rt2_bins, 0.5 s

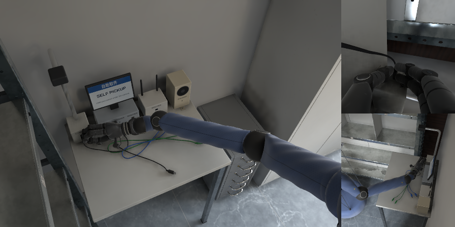R 980 190 58, 37 91 -20, 0 21 98, 1, tips 0 -22 179, 15 0 169, -15 4 172. Base. Camera 165 248 1166, 53 -33 -78, -51 -86 2

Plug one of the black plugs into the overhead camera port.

0 127 128 129 128 128 128 228 128 114 124 128 129 128 128 123 125 128 128 128
